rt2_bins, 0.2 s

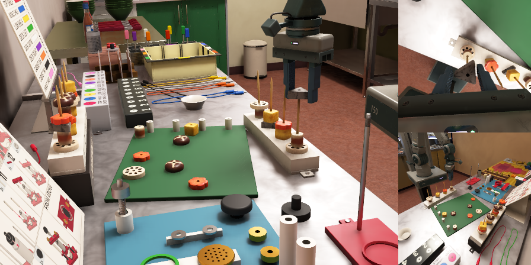R 412 101 160, 0 0 -100, 60 -80 0, 44. Base. Camera 690 975 422, -7 -93 -35, -99 10 -5

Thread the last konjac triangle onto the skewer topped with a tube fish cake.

0 128 128 140 128 128 128 152 128 128 128
